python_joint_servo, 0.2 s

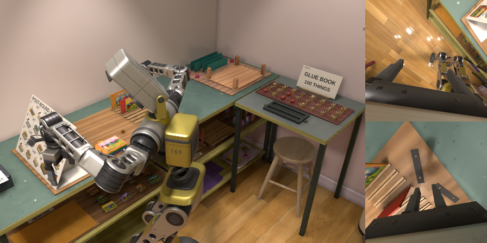R joints 107 88 -115 65 -91 79 -144, 341 -672 82, 3 -10 -99, -85 -52 3, 29. L joints 23 117 6 116 127 -104 26, 271 378 329, 0 0 -100, 0 -100 0, 110. Torso joints 369. Base. Camera -422 1243 1185, 23 -81 -54, -96 -27 -1
right.servo_j([1.866, 1.534, -2.008, 1.131, -1.581, 1.380, -2.519])
right.gripper.move(0.029)
left.servo_j([0.396, 2.045, 0.103, 2.019, 2.213, -1.811, 0.457])
left.gripper.move(0.110)
torso.move(0.369)
base.move(0.000, 0.000, 0.000)

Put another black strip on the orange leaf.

right.servo_j([1.747, 1.408, -2.048, 0.924, -1.474, 1.200, -2.558])
